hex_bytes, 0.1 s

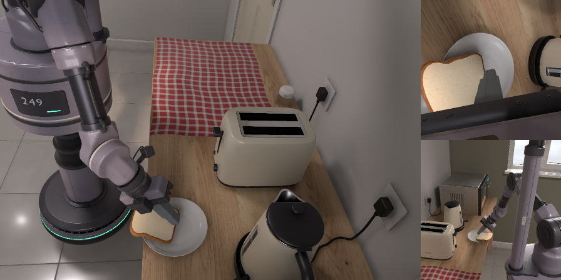R -8 716 425, 56 83 -3, 82 -56 -11, 0. Camera 764, 8 71 70, 99 -12 0

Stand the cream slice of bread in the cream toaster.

81A79374B72D86C7B8BA2
